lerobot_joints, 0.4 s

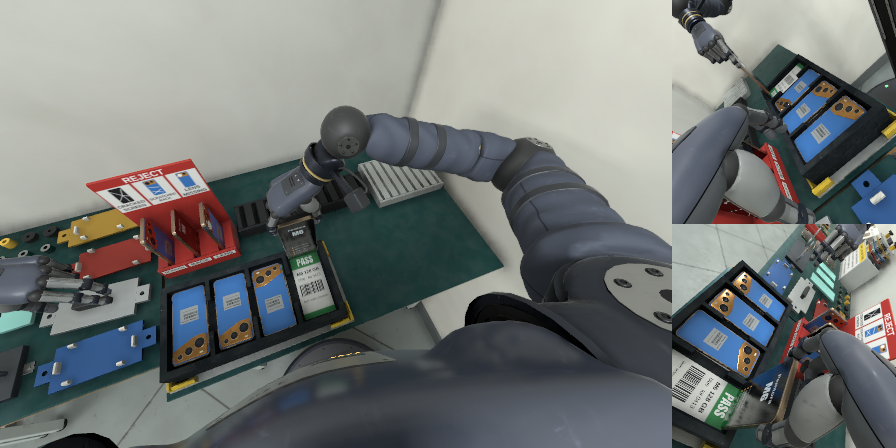R joints 63 38 -68 121 81 -68 -17, 394 -18 235, 5 0 -100, -4 100 0, 49, tips 15 3 124, 15 89 126, 6 45 63, -10 43 56, -22 42 51. L joints 55 89 -70 97 136 -77 -102, 366 400 212, 1 -18 -98, 12 98 -17, 90, tips 15 6 124, 24 -100 125, 6 -99 125, -10 -40 66, -22 -39 60. Torso joints 777. Base. Camera 116 -20 674, 50 -15 -85, -29 -96 0
{"right_j1.pos": 62.8, "right_j2.pos": 37.7, "right_j3.pos": -68.1, "right_j4.pos": 120.9, "right_j5.pos": 81.0, "right_j6.pos": -67.9, "right_j7.pos": -17.1, "right_grip.pos": 51, "right_thumb_x.pos": 14.9, "right_thumb_y.pos": 2.7, "right_thumb_z.pos": 124.5, "right_index_x.pos": 15.4, "right_index_y.pos": 89.5, "right_index_z.pos": 125.6, "right_middle_x.pos": 6.2, "right_middle_y.pos": 44.6, "right_middle_z.pos": 62.6, "right_ring_x.pos": -10.1, "right_ring_y.pos": 43.2, "right_ring_z.pos": 55.6, "right_little_x.pos": -21.9, "right_little_y.pos": 41.8, "right_little_z.pos": 51.0, "left_j1.pos": 54.6, "left_j2.pos": 89.3, "left_j3.pos": -70.3, "left_j4.pos": 96.8, "left_j5.pos": 136.1, "left_j6.pos": -77.4, "left_j7.pos": -102.1, "left_grip.pos": 94, "left_thumb_x.pos": 14.8, "left_thumb_y.pos": 5.5, "left_thumb_z.pos": 124.3, "left_index_x.pos": 23.9, "left_index_y.pos": -99.5, "left_index_z.pos": 125.1, "left_middle_x.pos": 6.0, "left_middle_y.pos": -99.4, "left_middle_z.pos": 125.1, "left_ring_x.pos": -10.1, "left_ring_y.pos": -39.9, "left_ring_z.pos": 66.1, "left_little_x.pos": -21.6, "left_little_y.pos": -39.3, "left_little_z.pos": 59.9, "t1.pos": 777.4, "forward.pos": 0.0, "left.pos": 0.0, "turn_left.pos": 0.0}

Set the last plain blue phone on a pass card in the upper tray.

{"right_j1.pos": 61.2, "right_j2.pos": 37.4, "right_j3.pos": -69.0, "right_j4.pos": 119.5, "right_j5.pos": 79.6, "right_j6.pos": -66.7, "right_j7.pos": -18.5, "right_grip.pos": 35, "right_thumb_x.pos": 16.1, "right_thumb_y.pos": 26.4, "right_thumb_z.pos": 123.5, "right_index_x.pos": 16.9, "right_index_y.pos": 66.5, "right_index_z.pos": 124.5, "right_middle_x.pos": 6.2, "right_middle_y.pos": 44.1, "right_middle_z.pos": 62.8, "right_ring_x.pos": -10.4, "right_ring_y.pos": 42.7, "right_ring_z.pos": 55.7, "right_little_x.pos": -21.3, "right_little_y.pos": 41.0, "right_little_z.pos": 51.3, "left_j1.pos": 54.6, "left_j2.pos": 89.3, "left_j3.pos": -70.3, "left_j4.pos": 96.8, "left_j5.pos": 136.1, "left_j6.pos": -77.4, "left_j7.pos": -102.1, "left_grip.pos": 94, "left_thumb_x.pos": 15.0, "left_thumb_y.pos": 5.8, "left_thumb_z.pos": 123.8, "left_index_x.pos": 23.8, "left_index_y.pos": -99.4, "left_index_z.pos": 125.1, "left_middle_x.pos": 5.9, "left_middle_y.pos": -99.3, "left_middle_z.pos": 125.1, "left_ring_x.pos": -10.1, "left_ring_y.pos": -39.8, "left_ring_z.pos": 66.0, "left_little_x.pos": -21.4, "left_little_y.pos": -39.3, "left_little_z.pos": 60.0, "t1.pos": 777.5, "forward.pos": 0.0, "left.pos": 0.0, "turn_left.pos": 0.0}
